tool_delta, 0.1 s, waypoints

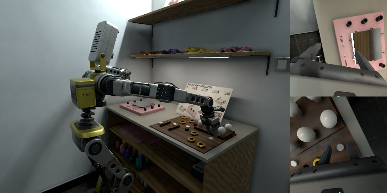R 395 446 932, 28 96 10, 33 0 -94, 46. L -181 325 1535, -9 94 33, 96 0 26, 110. Base. Camera 493, 0 22 97, 100 1 0

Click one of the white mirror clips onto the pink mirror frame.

R497499503 L501499500500499500500 B500500501
